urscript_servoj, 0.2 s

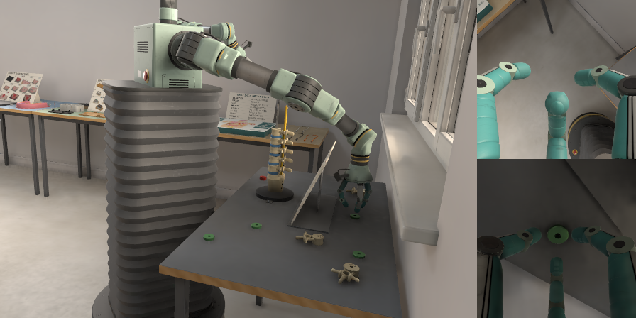R joints 68 49 -101 52 114 -66 -38, 536 -493 49, 4 0 -100, 51 86 2, 43, tips 0 -30 146, 26 15 147, -25 15 147. L joints 121 60 -109 123 100 -95 -144, 526 327 437, 57 15 -81, 49 -85 19, 48, tips 0 32 139, 38 -22 146, 18 11 95. Torso joints 446. Base. Camera -434 -1434 523, 46 85 -25, 89 -46 5
servoj([1.1836, 0.8585, -1.7629, 0.9092, 1.9822, -1.1541, -0.6715]) # right
rq_move(177) # right
set_thumb([0.000, -0.030, 0.146]) # right
set_index([0.026, 0.015, 0.147]) # right
set_middle([-0.025, 0.015, 0.147]) # right
servoj([2.1084, 1.0531, -1.9090, 2.1518, 1.7412, -1.6640, -2.5103]) # left
rq_move(168) # left
set_thumb([0.000, 0.032, 0.139]) # left
set_index([0.038, -0.022, 0.146]) # left
set_middle([0.018, 0.011, 0.095]) # left
set_torso([0.446])
set_base([0.000, 0.000, 0.0000])

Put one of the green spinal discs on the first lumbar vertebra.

servoj([1.1349, 0.7839, -1.7310, 0.7650, 2.0122, -1.1445, -0.7551]) # right
set_thumb([0.000, -0.030, 0.147]) # right
servoj([2.1077, 1.0527, -1.9089, 2.1507, 1.7409, -1.6635, -2.5111]) # left
set_middle([0.017, 0.011, 0.095]) # left
set_base([0.000, 0.000, 0.0002])
